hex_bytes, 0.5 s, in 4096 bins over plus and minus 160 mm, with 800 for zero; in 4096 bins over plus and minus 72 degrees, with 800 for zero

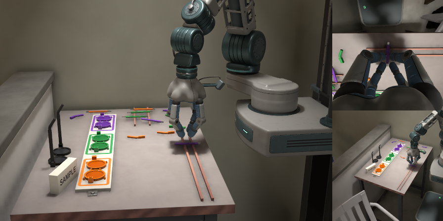R 56 441 1181, 0 100 0, -65 -1 -76, 19, tips 0 -19 157, 19 0 158, 0 19 158, -19 0 157. Base. Camera 494, 0 31 95, 100 0 0

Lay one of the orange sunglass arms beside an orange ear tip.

5D27117E88247E17F8EF78008387EE7A78007D98007AE7D98538007DA800800800
